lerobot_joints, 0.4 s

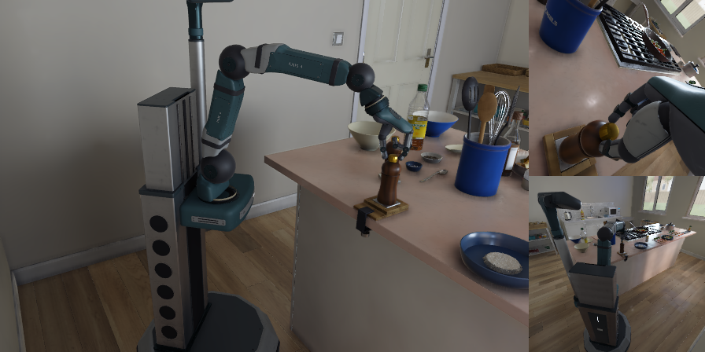R joints 9 5 93 45 0, 593 -68 163, 0 0 -100, 99 -15 0, 16, tips 12 24 125, 19 66 125, 7 44 70. Torso joints 481. Base. Camera 457 -1208 578, -18 90 -41, 98 20 2
{"j1.pos": 8.9, "j2.pos": 5.0, "j3.pos": 93.2, "j4.pos": 44.7, "j5.pos": 0.0, "grip.pos": 16, "thumb_x.pos": 12.2, "thumb_y.pos": 24.3, "thumb_z.pos": 124.5, "index_x.pos": 19.4, "index_y.pos": 66.0, "index_z.pos": 125.5, "middle_x.pos": 6.6, "middle_y.pos": 43.9, "middle_z.pos": 70.0, "t1.pos": 481.0, "forward.pos": 0.0, "left.pos": 0.0, "turn_left.pos": 0.0}

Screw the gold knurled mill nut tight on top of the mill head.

{"j1.pos": 8.9, "j2.pos": 5.0, "j3.pos": 93.2, "j4.pos": 44.7, "j5.pos": 0.0, "grip.pos": 0, "thumb_x.pos": 5.8, "thumb_y.pos": 39.1, "thumb_z.pos": 123.8, "index_x.pos": 27.0, "index_y.pos": 50.9, "index_z.pos": 123.6, "middle_x.pos": 6.6, "middle_y.pos": 43.9, "middle_z.pos": 70.0, "t1.pos": 481.1, "forward.pos": 0.0, "left.pos": 0.0, "turn_left.pos": 0.0}
